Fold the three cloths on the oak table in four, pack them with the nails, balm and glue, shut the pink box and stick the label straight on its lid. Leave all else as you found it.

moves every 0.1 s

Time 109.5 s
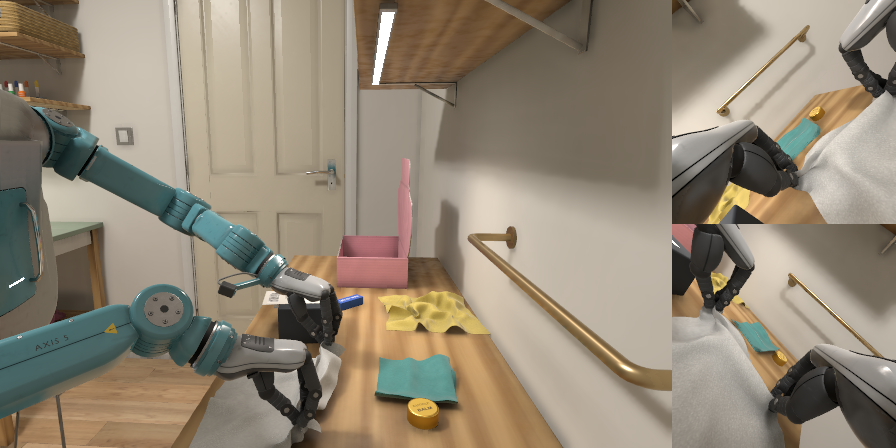C511 R489589367535594505593465514000t516536624i521549625m505543624e396552311 L496585413534594490410535525000t515462625i522450626m504455624e411540481

R507507499e502499502 L513513499500500499500e504501490
R506506499 L512512499500500498500e504501491
R505505499500500499500 L511510500e502502491
R503503500 L508508501
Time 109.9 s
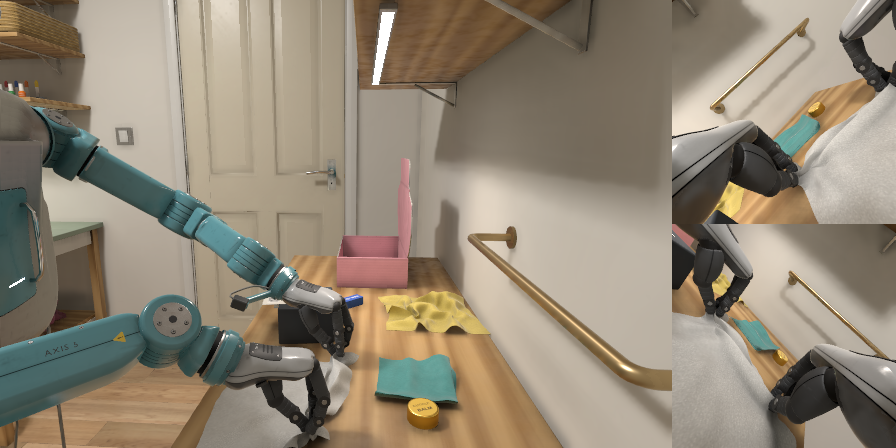C511 R491591367536593505592463514000t516536624i521549625m505543623e397551312 L500590412535593490410537525000t515462625i522450626m504455624e413541477

R502502500500500499500 L505505500
L503503500
hold
R500501499
hold
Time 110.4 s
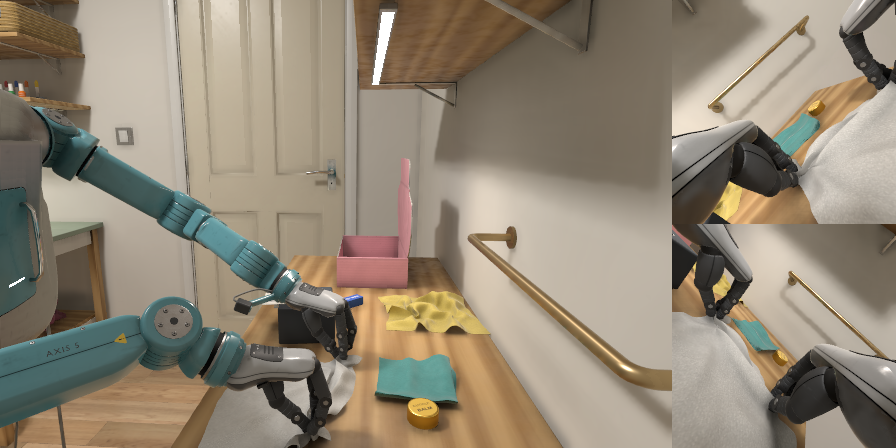C511 R492591367537593505592463514000t516536624i521549625m505543623e397551312 L501591412536593490410537525000t515462625i522450626m504455624e413541475

hold
R501501499500500503500 L501501500501500502500
R502502499499500506500 L502501500502500505500
R502502500499500510500 L503502500502500509500
